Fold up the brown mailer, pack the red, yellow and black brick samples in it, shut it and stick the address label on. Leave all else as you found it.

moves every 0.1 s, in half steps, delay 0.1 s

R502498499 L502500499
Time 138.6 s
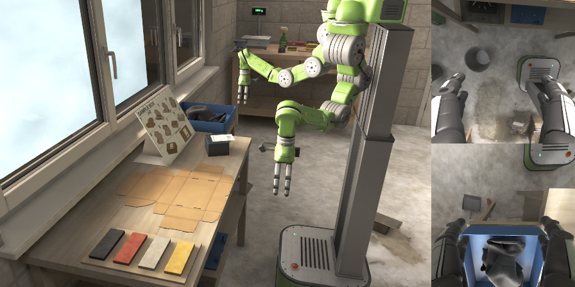C526 R543664749500600500479500402126t518426647i518574647m482574647r482426647e597617696 L559664514500600500521500598126t518574647i518426647m482426647r482574647e615620564

B500503500
B501511499
B503522498
B504534498
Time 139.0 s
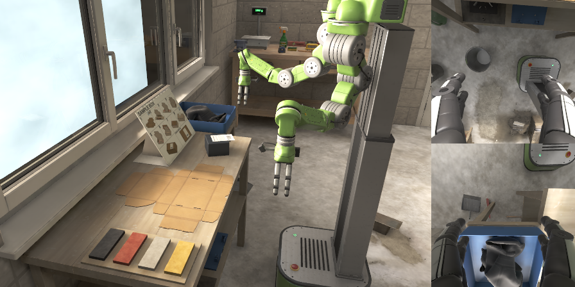C526 R543664747500600499479499402126t518426647i518574647m482574647r482426647e596617694 L558663513500600499521501598126t518574647i518426647m482426647r482574647e615620562

B505544497
B505552497
L500502494 B506557496
B507561496
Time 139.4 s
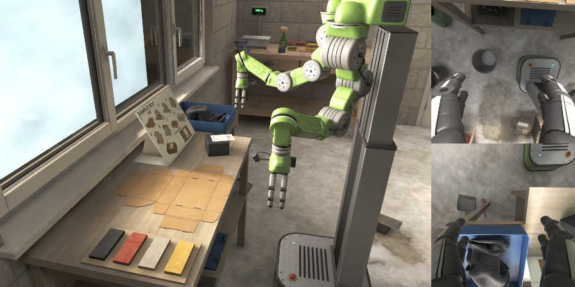C526 R537664728500600500478500402126t518426647i518574647m482574647r482426647e591617678 L551664494500600500522500598126t518574647i518426647m482426647r482574647e608620545

R503500503 B507564495
B507563496
B506560496
B506556496
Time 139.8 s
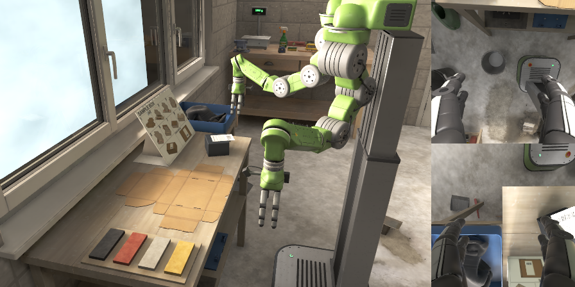C526 R530664704500600500477500403126t518426647i518574647m482574647r482426647e584617654 L541664470500600500523500597126t518574647i518426647m482426647r482574647e599620521

B505550496
B504541497
B503531498
B502520499
